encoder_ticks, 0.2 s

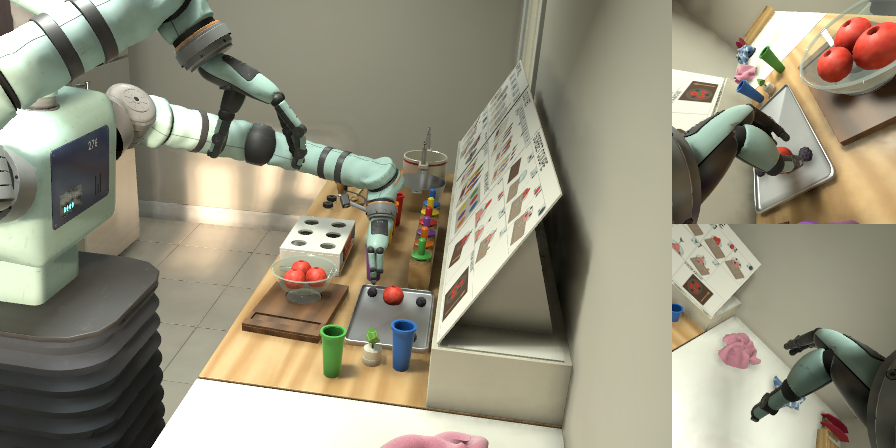R joints 112 85 -67 99 -120 107 -173, 480 -289 463, 0 0 -100, 100 0 0, 81, tips 13 -10 103, 18 89 104, 3 90 105. L joints 56 55 -49 63 133 -83 -49, 553 290 55, 0 0 -100, -18 98 0, 15, tips 13 -20 105, 13 -59 105, 5 -37 62. Torso joints 284. Base. Camera 717 -1072 697, -17 92 -36, 98 19 3
3327,3016,1287,3178,681,3269,84,81,13,-10,103,18,89,104,3,90,105,2683,2674,1494,2767,3560,1103,1491,15,13,-20,105,13,-59,105,5,-37,62,284,0,0,2048

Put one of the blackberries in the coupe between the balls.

3326,3015,1286,3178,680,3269,84,81,13,-10,103,18,89,104,3,90,105,2675,2663,1495,2753,3552,1110,1475,16,13,-20,105,13,-59,105,5,-37,62,284,0,0,2048
